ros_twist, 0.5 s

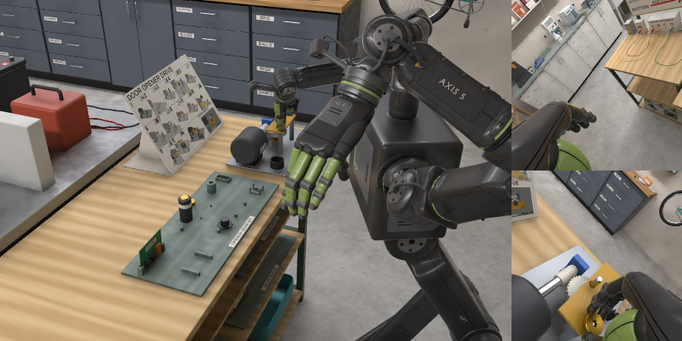R 234 -583 125, 3 1 -100, -16 -99 -1, 19, tips 15 30 124, 24 64 125, 6 65 125, -10 42 56, -22 42 50. L 269 415 508, 0 1 -100, -77 -64 -1, 96, tips 15 12 123, 21 -106 124, 4 -106 125, -13 -107 122, -28 -104 102. Base. Camera 385 1085 939, -3 -86 -51, -100 5 -1

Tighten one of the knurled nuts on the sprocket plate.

right_twist: {linear: {x: 0.000, y: -0.001, z: 0.000}, angular: {x: -0.01, y: 0.01, z: 0.42}}
right_gripper: {position: 0.027}
right_thumb: {thumb_x: -0.005, thumb_y: -0.046, thumb_z: 0.013}
right_index: {index_x: 0.003, index_y: 0.026, index_z: 0.006}
right_middle: {middle_x: 0.000, middle_y: 0.030, middle_z: 0.009}
right_ring: {ring_x: 0.000, ring_y: 0.000, ring_z: 0.000}
right_little: {little_x: 0.000, little_y: 0.000, little_z: 0.000}
left_twist: {linear: {x: 0.000, y: 0.000, z: 0.000}, angular: {x: 0.00, y: 0.00, z: 0.00}}
left_gripper: {position: 0.096}
left_thumb: {thumb_x: 0.000, thumb_y: 0.000, thumb_z: 0.000}
left_index: {index_x: 0.000, index_y: 0.000, index_z: 0.000}
left_middle: {middle_x: 0.000, middle_y: 0.000, middle_z: 0.000}
left_ring: {ring_x: 0.000, ring_y: 0.000, ring_z: 0.000}
left_little: {little_x: 0.000, little_y: 0.000, little_z: 0.000}
cmd_vel: {linear: {x: 0.000, y: 0.000}, angular: {z: 0.000}}
